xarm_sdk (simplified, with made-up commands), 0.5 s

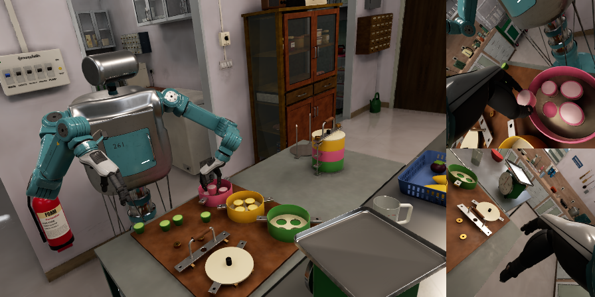R 561 -141 302, 0 0 -100, 94 35 0, 96, tips 15 -12 123, 21 106 124, 4 106 125. L 398 242 100, 1 -1 -100, 27 96 0, 23, tips 15 -20 124, 15 -71 126, 7 -44 64. Base. Camera 1383 -194 714, -82 43 -38, 50 86 -11
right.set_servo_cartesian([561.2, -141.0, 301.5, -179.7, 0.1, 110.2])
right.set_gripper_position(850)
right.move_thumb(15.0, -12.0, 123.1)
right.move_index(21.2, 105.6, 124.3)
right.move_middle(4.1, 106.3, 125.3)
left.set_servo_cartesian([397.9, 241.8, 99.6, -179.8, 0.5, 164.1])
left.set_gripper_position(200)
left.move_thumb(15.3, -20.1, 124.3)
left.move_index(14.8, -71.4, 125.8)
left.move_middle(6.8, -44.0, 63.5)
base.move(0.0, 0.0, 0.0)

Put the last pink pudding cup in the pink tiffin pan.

right.set_servo_cartesian([561.3, -141.2, 301.5, -179.7, 0.1, 110.2])
left.set_servo_cartesian([386.9, 267.3, 99.8, -179.8, 0.2, 164.0])
left.set_gripper_position(71)
left.move_thumb(16.1, -31.7, 122.4)
left.move_index(16.2, -59.8, 123.6)
left.move_middle(6.8, -44.8, 62.2)
